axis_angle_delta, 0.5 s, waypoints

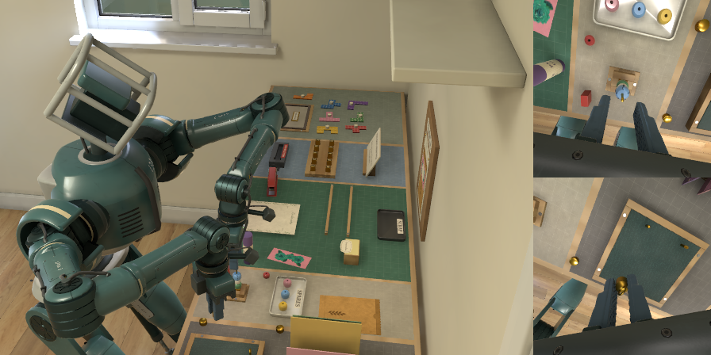R 386 -159 139, -1 0 -100, 79 -62 0, 15. L 345 39 113, 0 0 -100, 19 -98 0, 31. Base. Camera 853 -1018 1104, -31 78 -54, 93 36 -2

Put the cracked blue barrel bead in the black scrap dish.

right position: 0.0 0.0 0.0; gripper: 0.8
left position: 0.0 0.0 -4.9; rotation: -0.65 0.70 -0.30 0.1
base: 0.0 0.0 0.0
